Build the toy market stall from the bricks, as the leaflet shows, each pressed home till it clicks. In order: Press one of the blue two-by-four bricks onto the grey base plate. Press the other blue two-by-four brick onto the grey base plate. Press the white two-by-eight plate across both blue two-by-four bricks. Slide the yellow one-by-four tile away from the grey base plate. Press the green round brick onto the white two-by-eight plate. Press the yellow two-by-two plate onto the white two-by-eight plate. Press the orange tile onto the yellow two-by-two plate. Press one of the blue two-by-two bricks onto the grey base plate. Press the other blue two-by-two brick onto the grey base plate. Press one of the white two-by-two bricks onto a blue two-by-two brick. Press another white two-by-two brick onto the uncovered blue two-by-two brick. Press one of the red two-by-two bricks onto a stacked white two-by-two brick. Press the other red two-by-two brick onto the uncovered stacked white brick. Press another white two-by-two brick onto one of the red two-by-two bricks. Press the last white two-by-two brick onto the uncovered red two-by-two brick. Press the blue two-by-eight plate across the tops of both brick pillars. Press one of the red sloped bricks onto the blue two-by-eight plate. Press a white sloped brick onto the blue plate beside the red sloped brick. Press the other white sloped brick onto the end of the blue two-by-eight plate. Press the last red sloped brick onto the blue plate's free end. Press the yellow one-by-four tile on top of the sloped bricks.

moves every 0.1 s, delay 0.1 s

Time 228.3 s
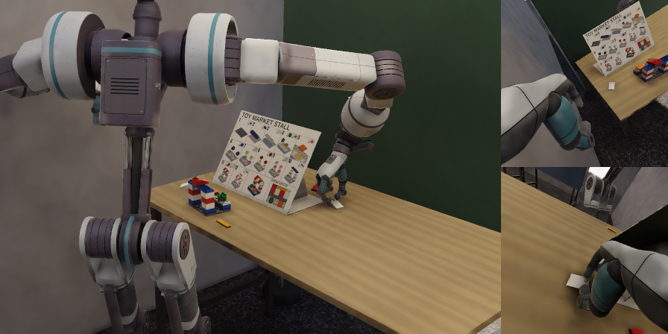C519 R572703755509599491417502445008t524537634i527576636m508555583e596582692 L375648805505599488417498444023t524472633i525412635m508445593e272597715

R500487498
R498476492m500501498
R496468484
R492466470e511482464
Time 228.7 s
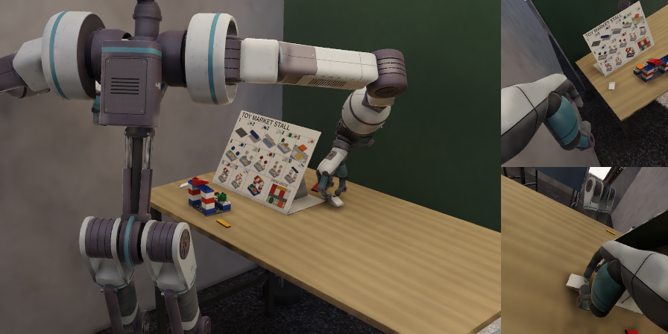C519 R572698754509599491417502445008t524537634i527576636m509555580e597580688 L375648805505599488417498444023t524472633i525412635m508445593e272597715

R490469458e511483456
R488475450500499501500e510486449
R487480447499498501500
R487481447499494500500
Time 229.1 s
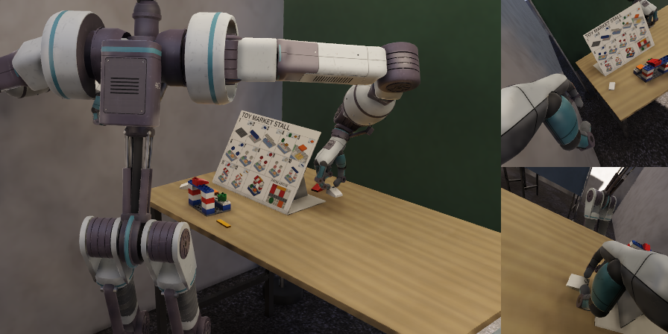C519 R568685738509599492417503444009t524537634i527576636m509556579e602573669 L375648805505599488417498444023t524472633i525412635m508445593e272597715

R487481448499489500500
R487482447499485501500
R486482446499483501500
R486482446499483500500
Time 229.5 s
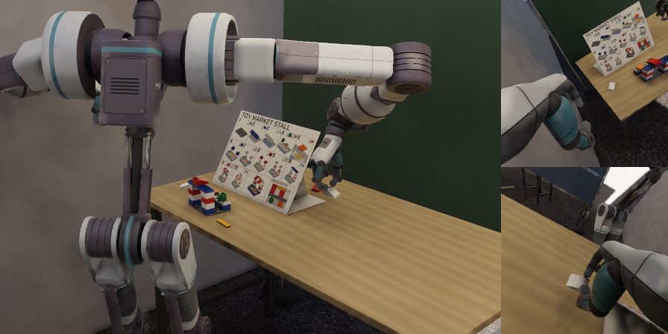C519 R562677716510599493426503433009t524537634i527576636m509556579e603570648 L375648805505599488417498444023t524472633i525412635m508445593e272597715

R484483448498483500500
R474490455498483500500
R464498466499482500500
R457511489499482500500
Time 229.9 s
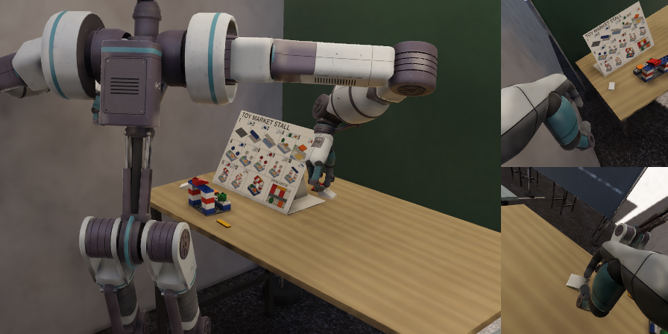C519 R555670694512599496445503417009t524537634i527576636m509556579e601567632 L375648804505599488417498444023t524472633i525412635m508445593e272597715

R455521511498483500500
R456526526498483500500e504518586
R457526530499483501500
R457522531500483501500
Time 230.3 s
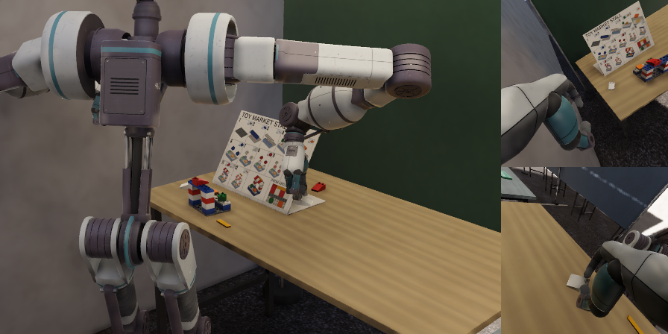C519 R536677695513599498468502405009t524537634i527576636m509556579e603573655 L374648804505599488417498444023t524472633i525412635m508445593e272597715

R454518528500483501500
R452509529501482501500e475519582
R451503529500483501500e470516578
R451496529500483500500e466513573
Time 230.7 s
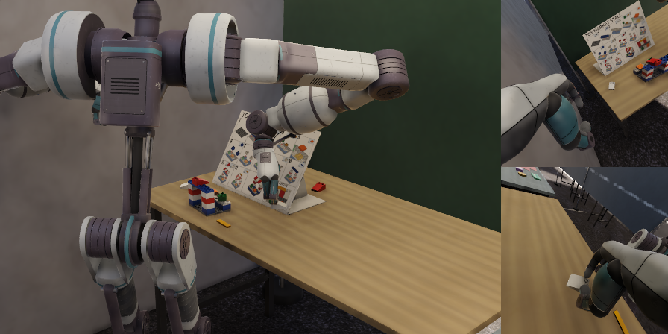C519 R517685708513599501493502400009t524537634i527576636m509556579e596582692 L375648804505599488417497444023t524472633i525412635m508445593e272597715

R451490528500483500500e462510568
R451486526500483501500e459506564
R451484525500483501500e456504560
R451484525501483501500e452502556
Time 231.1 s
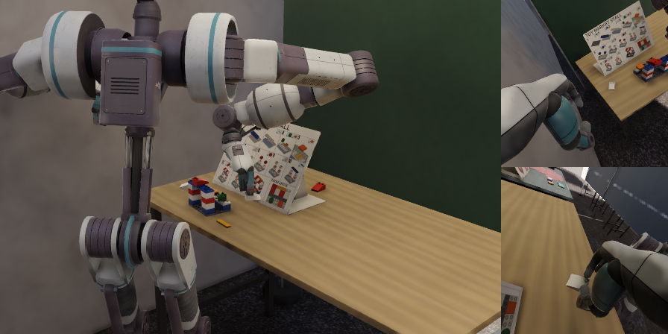C519 R499682719513599504515502401009t524537634i527576636m509556579e580586722 L375648805505599488417497444023t524472633i525412635m508445593e272597715

R451484526501483500500e449500553
R451486526500483500500e446499549
R452488525500483500500e446499543
R456495523500487501500e451501534
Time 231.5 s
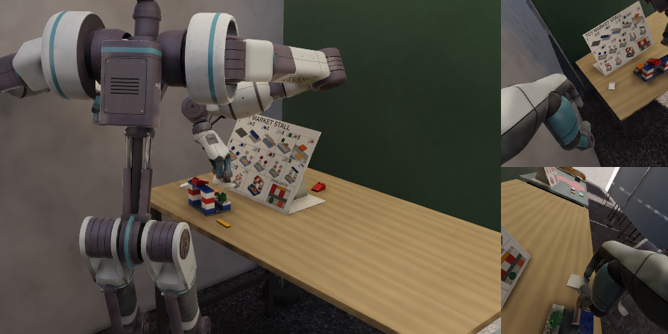C519 R478675730511599507540502408009t524537634i527576636m509556579e558586745 L375648805505599488417497444023t524472633i525412635m508445593e272597715

R464503518500491501500
R479510511500495500500
R493511505501498500500
R500508500
